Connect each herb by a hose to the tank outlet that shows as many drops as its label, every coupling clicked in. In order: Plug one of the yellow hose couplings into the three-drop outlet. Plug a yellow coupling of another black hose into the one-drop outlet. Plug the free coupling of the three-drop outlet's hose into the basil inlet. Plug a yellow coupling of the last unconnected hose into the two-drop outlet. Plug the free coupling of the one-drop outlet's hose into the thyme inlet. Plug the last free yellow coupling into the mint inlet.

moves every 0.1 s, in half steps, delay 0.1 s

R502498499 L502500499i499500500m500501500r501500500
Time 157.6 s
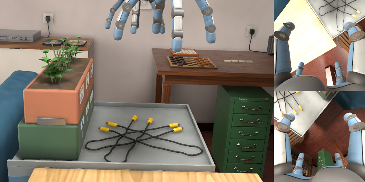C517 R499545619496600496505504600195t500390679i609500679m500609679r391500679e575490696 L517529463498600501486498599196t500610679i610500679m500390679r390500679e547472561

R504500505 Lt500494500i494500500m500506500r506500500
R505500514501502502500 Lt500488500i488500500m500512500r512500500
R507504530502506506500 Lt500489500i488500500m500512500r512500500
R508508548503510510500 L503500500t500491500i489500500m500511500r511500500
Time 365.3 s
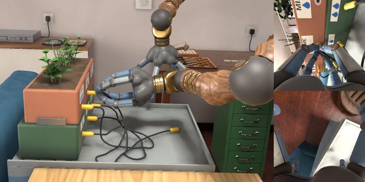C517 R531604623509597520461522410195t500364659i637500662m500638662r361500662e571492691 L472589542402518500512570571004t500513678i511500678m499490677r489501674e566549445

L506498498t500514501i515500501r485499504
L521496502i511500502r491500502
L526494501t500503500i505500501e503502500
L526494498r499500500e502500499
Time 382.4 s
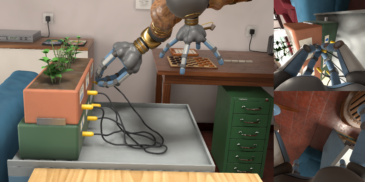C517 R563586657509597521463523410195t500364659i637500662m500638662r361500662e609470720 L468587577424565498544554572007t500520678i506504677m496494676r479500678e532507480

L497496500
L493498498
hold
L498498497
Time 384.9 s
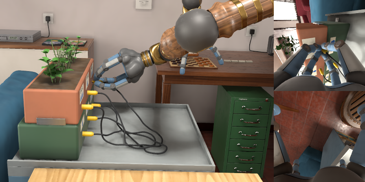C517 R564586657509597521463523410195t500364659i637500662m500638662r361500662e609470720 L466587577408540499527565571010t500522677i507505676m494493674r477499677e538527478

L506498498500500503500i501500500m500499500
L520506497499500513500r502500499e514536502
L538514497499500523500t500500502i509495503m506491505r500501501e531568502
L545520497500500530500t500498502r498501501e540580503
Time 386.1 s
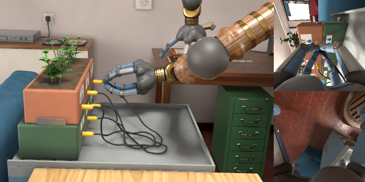C517 R564586657509597521463523410195t500364659i637500662m500638662r361500662e609470720 L475591577402518499512570571010t500517679i513501678m500487678r481500678e547544479

Lt500495500r504500500
Lt500496500r506500500
Lt500496498i494500497m500506497r507500497
Lt500488492i481500489m500519489r518500489
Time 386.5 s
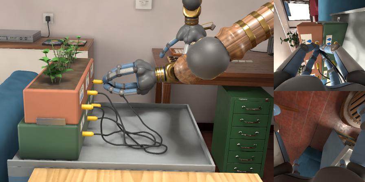C517 R564586657509597521463523410195t500364659i637500662m500638662r361500662e609470720 L476591577402518499512570571005t500513679i513500679m500488679r485500679e547544479

Lt500498499i499500499m500502499r502500499
Lt500495497i495500497m500507496r507500496
Lt500489494i487499492m500514491r515500491
Lt500484491i480500487m500521486r522500486
Lt500485491
Lr521500487
Lt500487492i483500489m500519488r519500488
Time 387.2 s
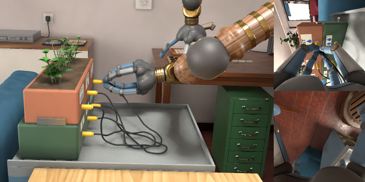C517 R564586657509597521463523410195t500364659i637500662m500638662r361500662e609470720 L475591577402518499512570571002t500511678i510500677m500490678r488500678e547544479

Li484500490m500518489r518500489
Lt500488493m500517489r517500490
L502498499t500485491i481500488m500521486r521500487
L494496499t500477484i470500477m500533475r532500476e504508502
L487492499t500473480i464500470m500538468r538500469e509514498
L483492497e510514497
L481496494t500473480e510514497
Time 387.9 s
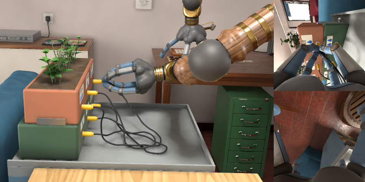C517 R564586657509597521463523410195t500364659i637500662m500638662r361500662e609470720 L474590578402518499512570571001t500510678i509500677m500490678r489500677e549547478

L480498493
L477498492
L474498492
L473496490t500475483i467500474m500536472r535500473
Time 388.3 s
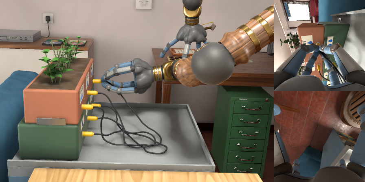C517 R564586657509597521463523410195t500364659i637500662m500638662r361500662e609470720 L472590577402518499513570571001t500510677i509500676m500490678r489500677e550548478

L478496491t500476483m500535472r534500473
Lt500479486i472500479m500530477r530500478
Lt500483489i477500484m500526482r525500483
Lt500487492i482500489m500520487r520500488
Lt500506502i507501503m500494502r495500502
L482496493t500513501i515501503m500487501r488500502
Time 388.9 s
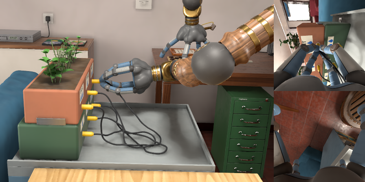C517 R564586657509597521463523410195t500364659i637500662m500638662r361500662e609470720 L472590577402519500513570571002t500511678i509500677m500490678r488500677e549548478

L485496493t500521501i523500503m501478501r480500502
L499500496t500519500i519500502m501484501r484500501
L518498497t500508500i508500500m500493501r492500500
L525494497t500499500i500499500r499500500
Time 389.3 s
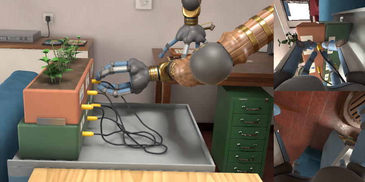C517 R563586657509597521463523410195t500364659i637500662m500638662r361500662e609470720 L470590576402518499512570571041t500531679i529500679m500472679r472500679e550548477

L523494498t500495500i497500500r502500500
L522498499e500500503
L522496499
L526486498
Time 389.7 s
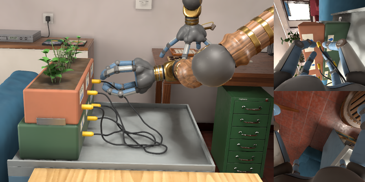C517 R564586657509597521463523410195t500364659i637500662m500638662r361500662e609470720 L475589577402518499512570571036t500527679i527500679m500472679r473500679e550548477

L532476496t500503500i503500500m500497500r497500500
L544464495501500494500t500508500i508500500m500492500r492500500e497492490
L552456494498502487500e497488485
L559456489498502477500e499488478
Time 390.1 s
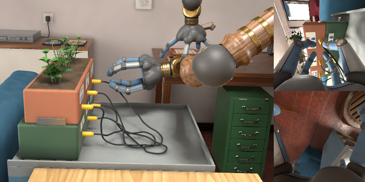C517 R564586657509597521463523410195t500364659i637500662m500638662r361500662e609470720 L483583576402521500515569571044t500532679i531500679m500468679r469500679e550547474

L561462485498502467500e499488476
L564466483495504459500e501490477
L566468481494506455500e503494478
L566470481497506452500e504496482
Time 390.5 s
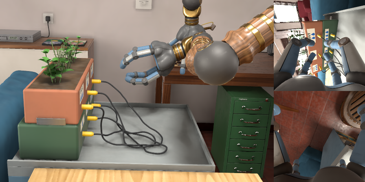C517 R564586657509597521463523410195t500364659i637500662m500638662r361500662e609470720 L497577574411546502535565568051t500535679i535500679m500465679r465500679e551545468

L566472481497506452500e503500488
L566472481497508452500e504502495
L563472481497508452500e500500497
L557474483498508457500e492484496
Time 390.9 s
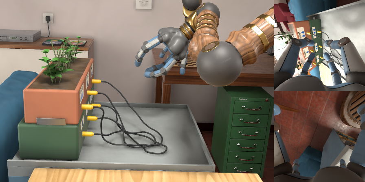C517 R564586657509597521463523410195t500364659i637500662m500638662r361500662e609470720 L512572570433574505559549564051t500535679i535500679m500465679r465500679e551545466

L551478485498508464500e482468493
L536484488498506474500e481466491
L521490492500502483500e486474495
L511494495500500490500e493484498
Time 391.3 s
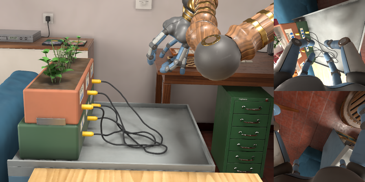C517 R564586657509597521463523410195t500364659i637500662m500638662r361500662e609470720 L522568568452587508572535559051t500535679i535500679m500465679r465500679e548539464

hold
hold
hold
hold
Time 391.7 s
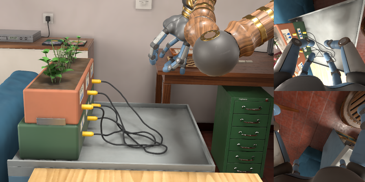C517 R564586657509597521463523410195t500364659i637500662m500638662r361500662e609470720 L523568567454589508573533560051t500535679i535500679m500465679r465500679e548538464

hold
hold
hold
hold
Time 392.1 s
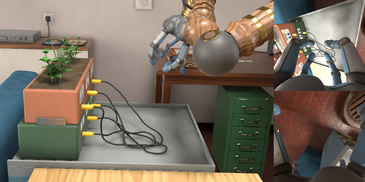C517 R564586657509597521463523410195t500364659i637500662m500638662r361500662e609470720 L523568567454589508573533560051t500535679i535500679m500465679r465500679e548538464

hold
hold
hold
hold
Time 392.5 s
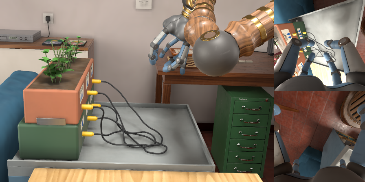C517 R564586657509597521463523410195t500364659i637500662m500638662r361500662e609470720 L523568567454589507573533560051t500535679i535500679m500465679r465500679e548538464

done
